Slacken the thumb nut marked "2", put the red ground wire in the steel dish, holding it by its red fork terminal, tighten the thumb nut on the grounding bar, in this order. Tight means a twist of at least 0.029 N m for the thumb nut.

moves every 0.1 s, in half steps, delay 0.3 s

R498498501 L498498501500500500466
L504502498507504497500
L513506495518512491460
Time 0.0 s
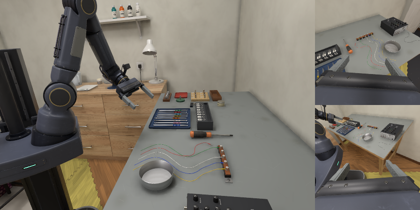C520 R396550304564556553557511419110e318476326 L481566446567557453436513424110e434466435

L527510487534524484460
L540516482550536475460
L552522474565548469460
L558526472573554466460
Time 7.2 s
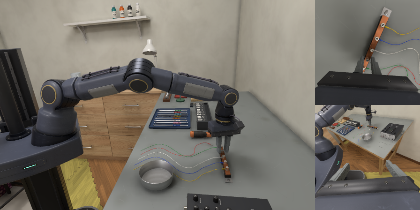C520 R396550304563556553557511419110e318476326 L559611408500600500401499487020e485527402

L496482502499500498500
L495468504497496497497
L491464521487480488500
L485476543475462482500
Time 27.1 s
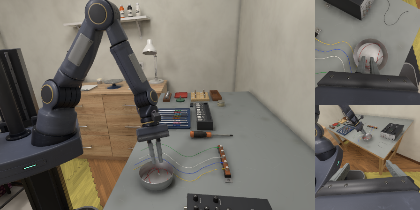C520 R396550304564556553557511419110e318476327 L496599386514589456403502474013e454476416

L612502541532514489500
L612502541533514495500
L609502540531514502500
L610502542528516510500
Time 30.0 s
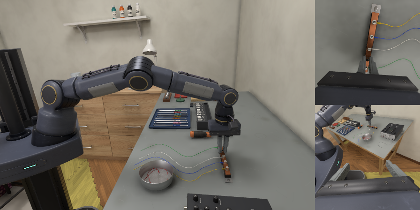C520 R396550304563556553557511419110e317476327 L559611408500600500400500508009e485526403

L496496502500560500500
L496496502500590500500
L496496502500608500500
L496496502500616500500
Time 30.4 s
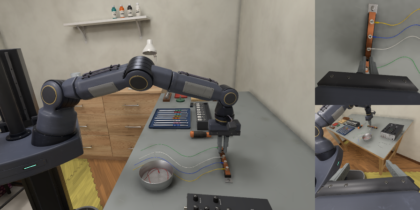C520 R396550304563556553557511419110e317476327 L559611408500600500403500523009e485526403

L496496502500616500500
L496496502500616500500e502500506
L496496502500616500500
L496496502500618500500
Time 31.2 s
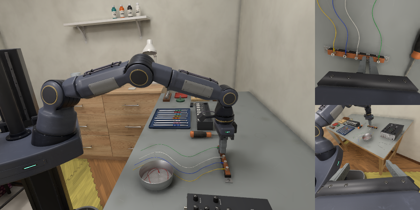C520 R396550304563556553557511419110e317476327 L559611408500600500527500596009e485524407

L496496502500616500500
L496496502500616500500
L496496502500612500500
L496496502500600500500
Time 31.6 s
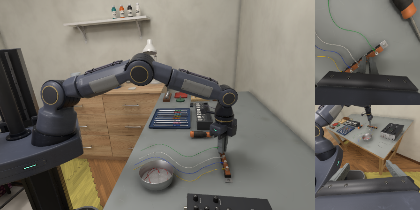C520 R396550304563556553557511419110e317476327 L559611408500600500589500545009e485523410

L496496502500588500500
L496496502500574500500
L496496500500560500500e501502497
L496496500500546500500
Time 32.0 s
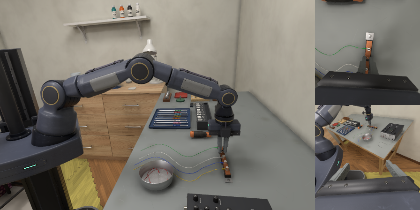C520 R396550304563556553557511419110e317476327 L559611408500600500596500471009e486523413

L496496500501538502500
L496496500501528502500
L496496502500520500513
L496496502500514500500
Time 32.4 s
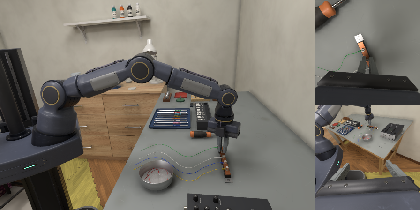C520 R396550304563556553557511419110e317476327 L559611408501600500576500436009e486523413

L496496502500510500500
L496496502500510500500
L496496500498510501500
L497498499498510501500
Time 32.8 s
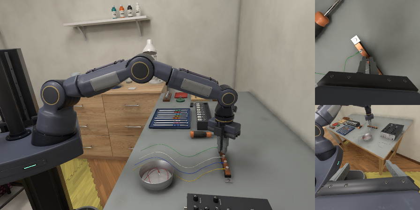C520 R396550304563556553557511419110e317476327 L559611408500600500567500425010e486523413

L498498501500508500500
L498498501
hold
hold
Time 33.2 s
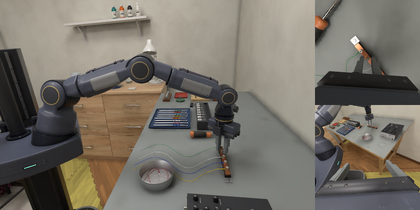C520 R396550304563556553557511419110e318476327 L559610408500600500561500421022e486523414

L498482501
L496462502499500498500
L494442500498500496500
L492430501499500492540
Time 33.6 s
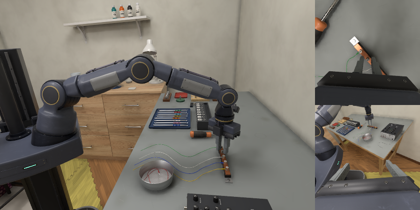C520 R396550304563556553557511419110e318476327 L559610408500600500560500420022e486523414

L484424502498500479540
L474424504497500467540
L467418503496500458540
L463414504496500454540
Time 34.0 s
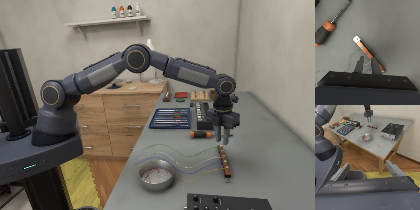C520 R396550304563556553557511419110e318476327 L557597408507600499560495420022e481508415

L461414505497500451538
L463420504496500454500
L471436503496500465500
L480456504498500475500
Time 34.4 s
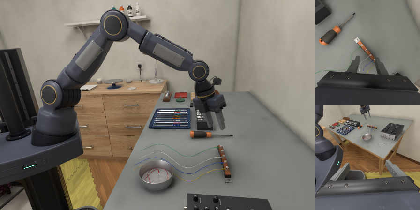C520 R396550304563556553557511419110e318476326 L551579409539592497555474421061e462482419

L487476501498500486500
L494490500
hold
hold
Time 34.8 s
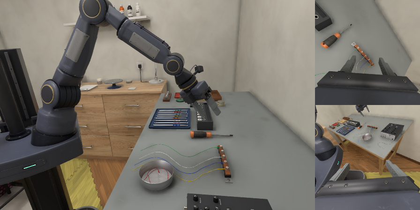C520 R396550304563556553557511419110e318476326 L546569409557582495548462421070e451473421

hold
hold
hold
hold
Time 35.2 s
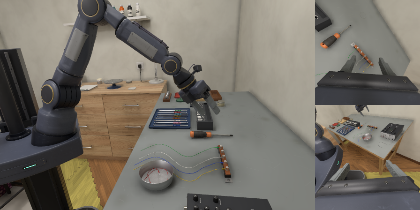C520 R396550304563556553557511419110e318476326 L546569409557582495548461421070e451473422

hold
hold
hold
hold
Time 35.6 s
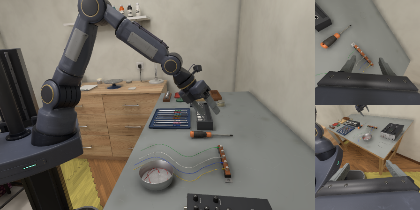C520 R396550304563556553557511419110e318476326 L546569409557582495548461421070e451473422

hold
hold
hold
hold
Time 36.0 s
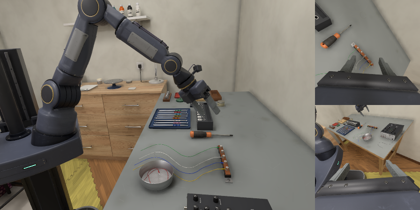C520 R396550304563556553557511419110e318476326 L546569409557582495548461421070e451473422

done
